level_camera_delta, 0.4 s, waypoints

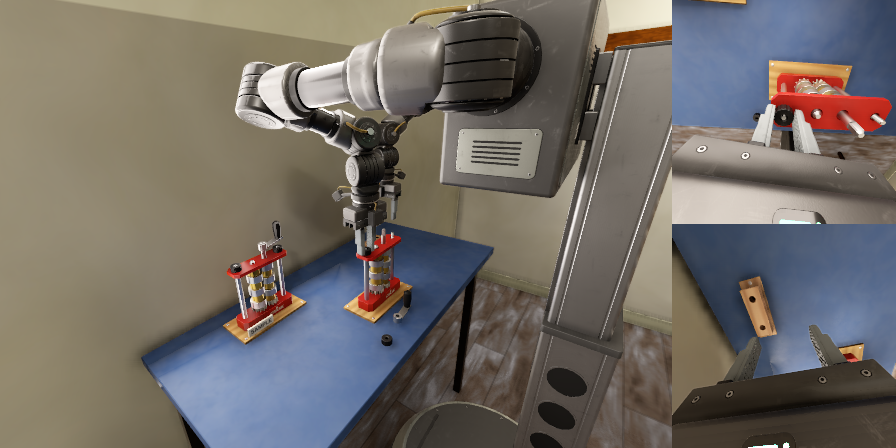R 161 392 1079, 0 100 -1, 76 0 -66, 68. L 62 359 733, 0 100 0, 77 0 64, 25. Base. Camera 553, -2 37 93, 100 5 0

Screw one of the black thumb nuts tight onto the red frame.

R500500500 L501501498500612500490 B500500500
